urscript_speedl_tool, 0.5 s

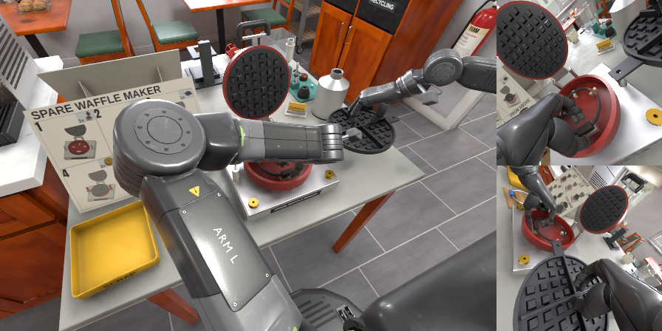R 346 458 548, -3 100 1, -93 -3 38, 15, tips 15 33 124, 24 64 125, 7 62 125, -10 43 56, -22 42 51. L 118 510 415, 0 100 0, 39 0 -92, 28, tips 15 -25 125, 24 -68 125, 6 -69 125, -10 -40 66, -22 -39 60. Base. Camera 1394, 0 77 64, 100 0 0

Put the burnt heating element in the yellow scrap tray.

speedl(in_tool([0.001, 0.000, 0.000, 0.00, 0.00, 0.00]), a=5) # right
rq_move(254) # right
set_thumb([0.000, 0.000, 0.000]) # right
set_index([0.000, 0.000, 0.000]) # right
set_middle([-0.001, -0.002, -0.003]) # right
set_ring([0.000, 0.000, 0.000]) # right
set_little([0.000, 0.000, 0.000]) # right
speedl(in_tool([0.001, 0.001, 0.022, -0.01, -0.01, 0.00]), a=5) # left
rq_move(180) # left
set_thumb([0.000, 0.000, 0.000]) # left
set_index([0.000, 0.000, 0.000]) # left
set_middle([0.000, 0.000, 0.000]) # left
set_ring([0.000, 0.000, 0.000]) # left
set_little([0.000, 0.000, 0.000]) # left
set_base([0.000, 0.000, 0.000])
